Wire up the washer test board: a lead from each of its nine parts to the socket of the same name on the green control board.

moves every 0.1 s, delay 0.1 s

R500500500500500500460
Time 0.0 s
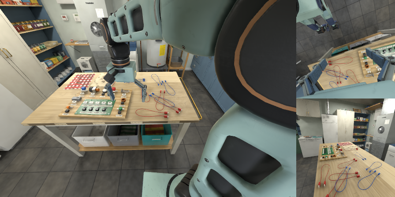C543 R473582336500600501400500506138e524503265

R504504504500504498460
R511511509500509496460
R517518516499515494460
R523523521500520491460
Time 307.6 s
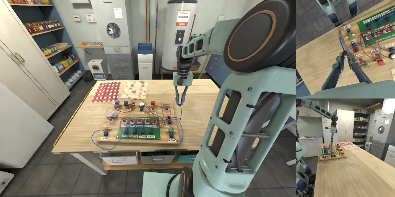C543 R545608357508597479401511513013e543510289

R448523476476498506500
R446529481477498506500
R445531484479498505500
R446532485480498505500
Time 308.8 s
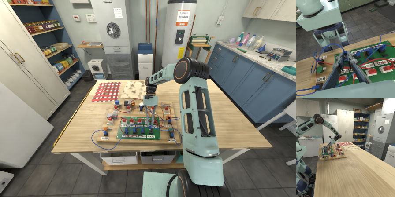C543 R501640340498567425400500503013e535543329

hold
hold
hold
R502504500
R504507500
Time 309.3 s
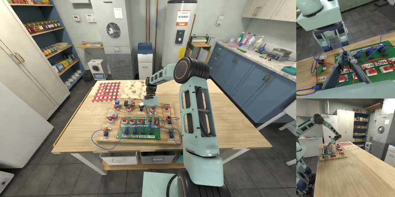C543 R501640340498567426400500503013e535543329

R505509500
R504510500
R502509500
R501508500
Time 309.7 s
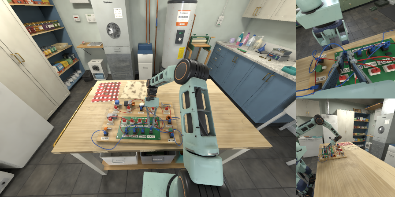C543 R503644340498567426400500503013e536545330

R501507500
R500507500
R500506500
R500505500
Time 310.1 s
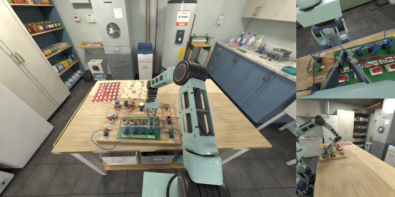C543 R503648340498567426400500503013e536547331

R500505500
R500506500
R500508500
R500511499
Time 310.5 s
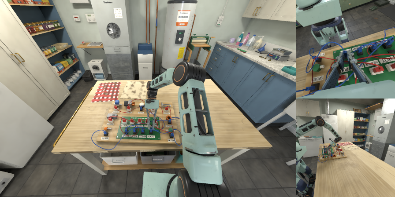C543 R503649341498566425400500503013e536548332

R500513499
R500512499
R500512500
R500511500
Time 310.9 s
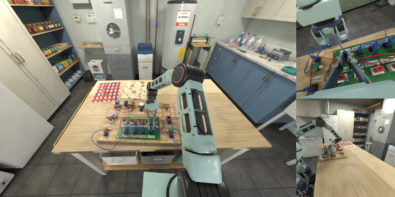C543 R503650341497565424400500503013e535550334

R500507500
R500502500
R500501500
hold
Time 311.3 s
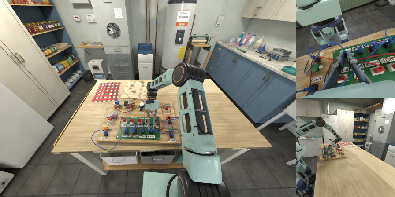C543 R503650340498566425400500503013e535549333

hold
R500500500500500500500
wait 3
R500500500500500500512
hold
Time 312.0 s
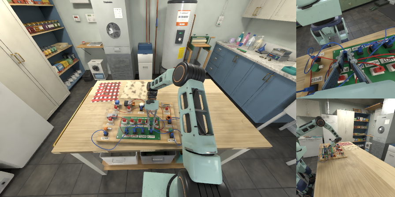C543 R503650340497566425400500503013e536549332

hold
hold
R500497504
R501489513
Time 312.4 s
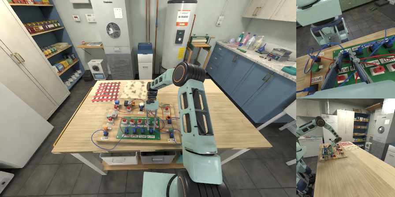C543 R503650340497566425400500503025e536549332

R501478520501500500500
R501464519
R502453511503500500500
R503448496507500500500
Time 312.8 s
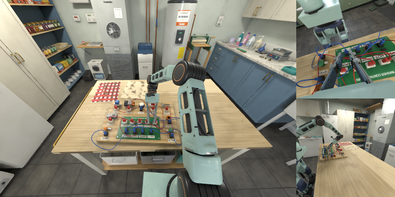C543 R503638348497568426400500503025e535547331

R505446483511500499540
R507447478514500499540
R507450478514500499540
R506457480511499500538
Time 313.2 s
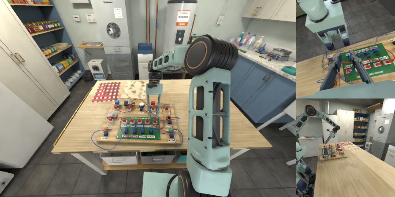C543 R506615341498580440400500504037e537525313

R504465483509499500500
R503475488507500499500
R502484493504500499500
R501492497501500500500
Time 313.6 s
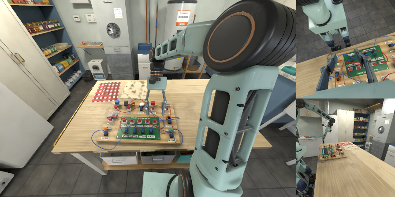C543 R507601334499588452400500503070e536511292

hold
hold
hold
hold
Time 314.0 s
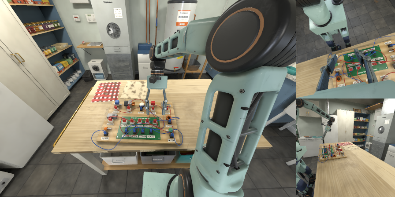C543 R508600334498588452400500503070e536509289

hold
hold
hold
hold
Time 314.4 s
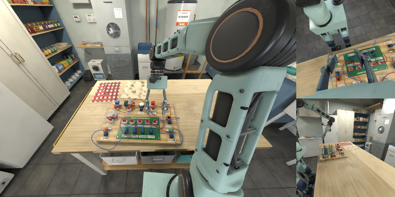C543 R508600334499588452400500503070e536510290

hold
hold
hold
hold
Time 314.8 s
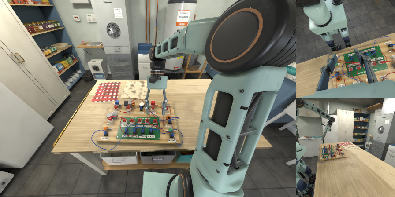C543 R508600334499588452400500503070e536510290

done
